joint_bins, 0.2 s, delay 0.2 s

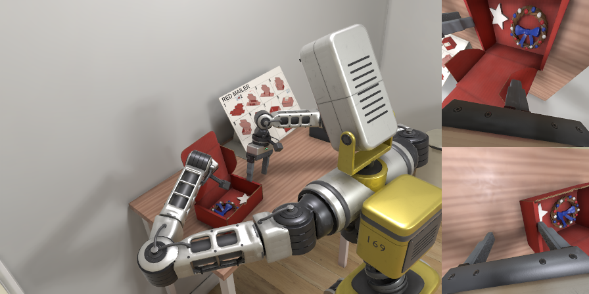R joints 81 22 -78 83 -86 84 -137, 471 -13 67, -9 30 -95, -28 91 31, 91. L joints 81 68 -70 123 -106 68 -113, 473 216 159, 57 -26 -78, -5 93 -35, 0. Torso joints 370. Base. Camera -343 607 843, 73 -43 -53, -57 -81 -12

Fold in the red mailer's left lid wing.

128 128 128 128 128 128 128 209 127 124 126 127 117 132 133 0 128 128 128 128
